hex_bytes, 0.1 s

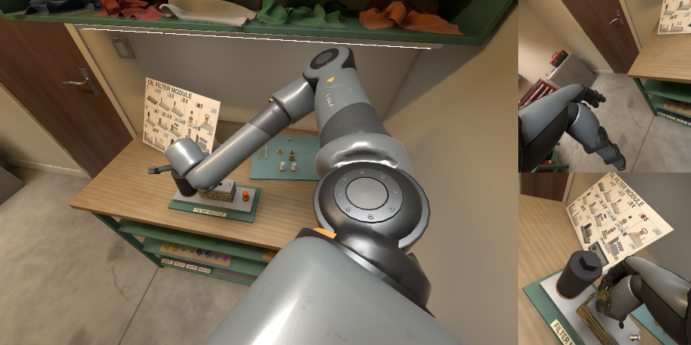R -199 504 429, -1 100 -1, -11 1 99, 15, tips 17 31 123, 25 61 124, 6 63 124, -13 40 65. L -548 369 48, 0 100 0, 74 0 -67, 96, tips 17 13 122, 29 -106 123, 6 -107 125, -18 -107 121. Base. Head -48 48. Camera 624, 0 74 67, 100 0 0

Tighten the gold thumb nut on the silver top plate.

7FF8067FF8027FFA96FFF8008008008008008008007F48048008007F1800800800800800800000800800800800800800800800800800800800800800800800800
